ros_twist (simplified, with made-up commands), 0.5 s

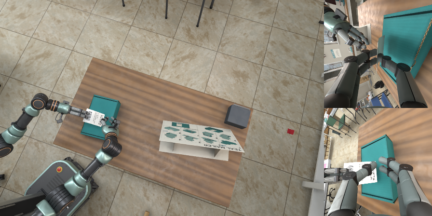R 751 -118 159, 35 66 -67, 36 -75 -55, 4, tips 0 -11 145, 12 10 146, -12 10 146. L 680 -4 166, 42 -76 -50, -23 44 -87, 0, tips 0 6 145, 12 -8 146, -12 -7 146. Base. Camera 781 -491 1327, 18 17 -97, 67 -74 -1

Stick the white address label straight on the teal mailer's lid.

right_twist: {linear: {x: -0.015, y: 0.024, z: -0.022}, angular: {x: 0.00, y: 0.00, z: 0.00}}
right_gripper: {position: 0.004}
right_thumb: {thumb_x: 0.000, thumb_y: 0.000, thumb_z: 0.000}
right_index: {index_x: 0.000, index_y: 0.000, index_z: 0.000}
right_middle: {middle_x: 0.000, middle_y: 0.000, middle_z: 0.000}
left_twist: {linear: {x: 0.006, y: -0.008, z: -0.039}, angular: {x: 0.10, y: 0.02, z: -0.03}}
left_gripper: {position: 0.000}
left_thumb: {thumb_x: 0.000, thumb_y: 0.000, thumb_z: 0.000}
left_index: {index_x: 0.000, index_y: 0.000, index_z: 0.000}
left_middle: {middle_x: 0.000, middle_y: 0.000, middle_z: 0.000}
cmd_vel: {linear: {x: 0.000, y: 0.000}, angular: {z: 0.000}}
